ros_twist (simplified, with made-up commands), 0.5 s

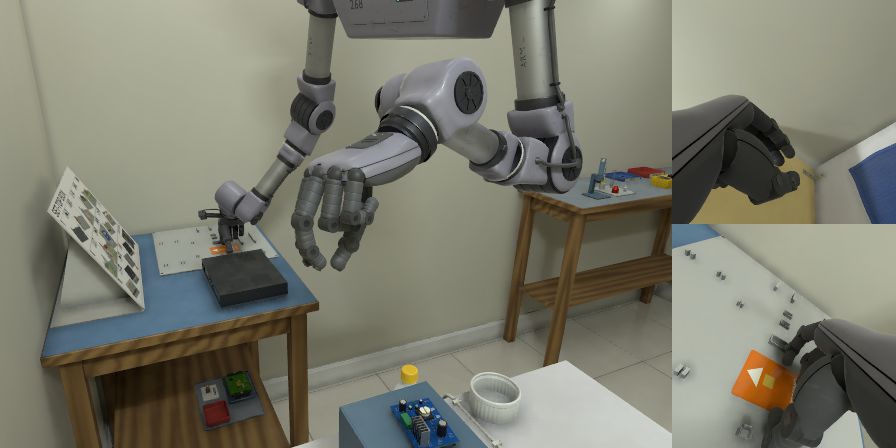R 139 -580 0, 0 -1 -100, -35 -93 1, 32, tips 15 15 110, 24 79 111, 5 44 74, -11 40 67, -27 38 59. L 437 313 372, 35 14 -93, -94 10 -33, 14, tips 15 -32 124, 22 -62 125, 5 -61 126, -11 -40 66, -27 -37 60. Base. Camera 702 666 566, -58 -74 -34, -79 62 1

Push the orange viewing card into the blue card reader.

right_twist: {linear: {x: 0.000, y: 0.001, z: -0.002}, angular: {x: 0.00, y: -0.01, z: 0.01}}
right_gripper: {position: 0.015}
right_thumb: {thumb_x: -0.001, thumb_y: 0.008, thumb_z: -0.002}
right_index: {index_x: -0.002, index_y: -0.007, index_z: -0.003}
right_middle: {middle_x: 0.000, middle_y: 0.000, middle_z: -0.006}
right_ring: {ring_x: 0.000, ring_y: 0.000, ring_z: -0.009}
right_little: {little_x: 0.000, little_y: 0.000, little_z: -0.006}
left_twist: {linear: {x: 0.000, y: 0.000, z: 0.000}, angular: {x: 0.00, y: 0.00, z: 0.00}}
left_gripper: {position: 0.014}
left_thumb: {thumb_x: 0.000, thumb_y: 0.000, thumb_z: 0.000}
left_index: {index_x: 0.000, index_y: 0.000, index_z: 0.000}
left_middle: {middle_x: 0.000, middle_y: 0.000, middle_z: 0.000}
left_ring: {ring_x: 0.000, ring_y: 0.000, ring_z: 0.000}
left_little: {little_x: 0.000, little_y: 0.000, little_z: 0.000}
cmd_vel: {linear: {x: 0.000, y: 0.000}, angular: {z: 0.000}}
